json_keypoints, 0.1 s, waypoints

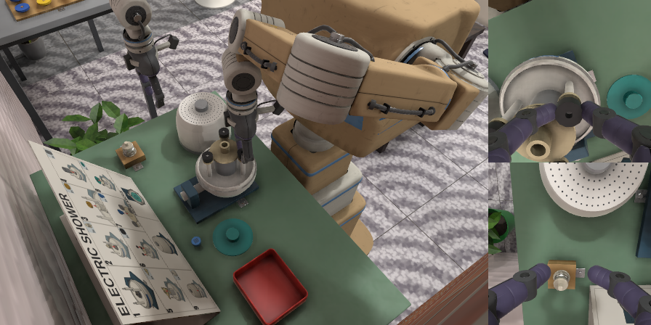R 369 -208 186, 0 0 -100, 1 100 0, 33, tips 0 -25 146, 0 24 147. L 273 37 158, -1 0 -100, 32 95 0, 18, tips 0 17 146, 0 -18 146. Base. Camera 565 477 831, -33 -49 -80, -83 56 0
{"right": {"points": [368.8, -207.4, 306.2, 368.8, -234.2, 186.3, 369.3, -181.5, 186.2], "thumb": [0.0, -25.2, 145.6], "index": [0.0, 24.2, 146.6]}, "left": {"points": [274.2, 36.7, 278.1, 279.5, 55.0, 158.2, 267.4, 19.1, 158.1], "thumb": [0.0, 16.7, 145.9], "index": [0.0, -17.7, 146.2]}, "base": [0.0, 0.0, 0.000]}

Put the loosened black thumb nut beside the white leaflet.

{"right": {"points": [369.4, -208.5, 306.1, 369.2, -234.3, 186.1, 369.2, -182.3, 186.2], "thumb": [0.0, -25.4, 145.7], "index": [0.0, 24.2, 146.3]}, "left": {"points": [274.3, 36.8, 280.6, 273.2, 48.5, 160.6, 275.1, 24.6, 160.7], "thumb": [0.0, 3.6, 140.5], "index": [0.0, 1.1, 138.5]}, "base": [0.4, 0.0, 0.000]}
